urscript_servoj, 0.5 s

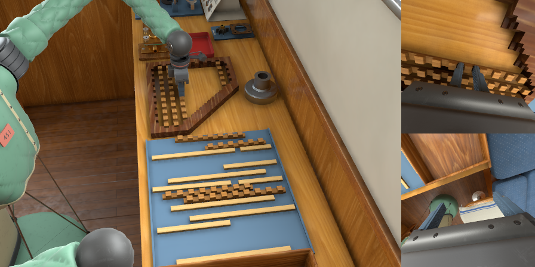R joints 7 106 7 111 110 -97 22, 568 -609 1074, 0 0 -100, 0 -100 0, 110. L joints 114 60 -116 119 98 -80 62, 663 308 870, 0 0 -100, 11 -99 0, 23. Torso joints 509. Base. Camera 706 -942 1871, 2 71 -70, 100 -2 0
servoj([0.1153, 1.8417, 0.1292, 1.9352, 1.9114, -1.6933, 0.3876]) # right
rq_move(0) # right
servoj([1.9849, 1.0541, -2.0220, 2.0821, 1.7035, -1.3929, 1.0829]) # left
rq_move(202) # left
set_torso([0.509])
set_base([0.000, 0.000, 0.0000])

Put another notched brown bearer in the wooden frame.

servoj([0.1142, 1.8412, 0.1287, 1.9343, 1.9108, -1.6925, 0.3866]) # right
servoj([2.0070, 0.9386, -1.9836, 2.0274, 1.7746, -1.4090, 1.1232]) # left
